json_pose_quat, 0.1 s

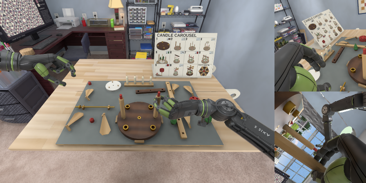R 438 -87 157, 71 70 1, -70 71 -4, 15, tips 16 32 124, 24 62 125, 6 61 125, -10 43 56, -22 42 51. L 474 268 239, -2 -56 -83, -72 59 -37, 32, tips 15 -23 125, 23 -70 125, 6 -70 125, -10 -40 66, -22 -39 60. Base. Head 0 42. Camera 106 1 502, 74 0 -67, 0 -100 0
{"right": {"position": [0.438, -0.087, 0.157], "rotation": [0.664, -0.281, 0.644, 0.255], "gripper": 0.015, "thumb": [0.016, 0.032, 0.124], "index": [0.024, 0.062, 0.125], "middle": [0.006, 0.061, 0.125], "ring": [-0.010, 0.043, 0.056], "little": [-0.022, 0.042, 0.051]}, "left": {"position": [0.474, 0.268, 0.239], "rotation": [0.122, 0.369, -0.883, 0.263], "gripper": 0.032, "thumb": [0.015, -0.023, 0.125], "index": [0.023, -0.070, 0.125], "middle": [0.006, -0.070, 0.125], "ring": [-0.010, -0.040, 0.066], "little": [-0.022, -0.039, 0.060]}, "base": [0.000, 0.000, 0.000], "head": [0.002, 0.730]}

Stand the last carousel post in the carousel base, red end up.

{"right": {"position": [0.439, -0.087, 0.154], "gripper": 0.000, "thumb": [0.016, 0.043, 0.121], "index": [0.023, 0.058, 0.124], "middle": [0.006, 0.053, 0.122], "ring": [-0.010, 0.042, 0.056], "little": [-0.021, 0.041, 0.052]}, "left": {"gripper": 0.033, "index": [0.023, -0.071, 0.125]}}
